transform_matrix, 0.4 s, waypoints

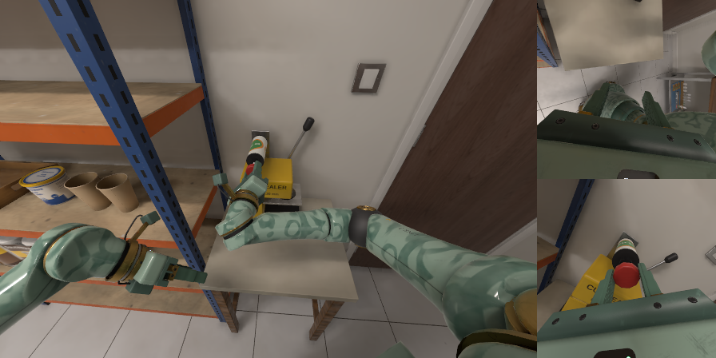R 586 -151 336, 90 -44 0, -29 -58 76, 40. L 399 59 226, -6 -62 -78, -66 -56 50, 58. Base. Head -22 38. Camera 162 -32 647, 73 -29 -62, -37 -93 0
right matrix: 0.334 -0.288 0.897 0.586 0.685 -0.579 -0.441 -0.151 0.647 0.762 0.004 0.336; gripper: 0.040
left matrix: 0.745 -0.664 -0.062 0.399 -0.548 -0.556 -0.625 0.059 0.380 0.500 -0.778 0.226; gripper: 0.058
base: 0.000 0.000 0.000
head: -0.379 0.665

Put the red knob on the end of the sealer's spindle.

right matrix: 0.334 -0.288 0.898 0.593 0.685 -0.580 -0.441 -0.154 0.647 0.762 0.003 0.336; gripper: 0.035
left matrix: 0.745 -0.664 -0.062 0.398 -0.548 -0.556 -0.625 0.059 0.380 0.500 -0.778 0.226
head: -0.378 0.665
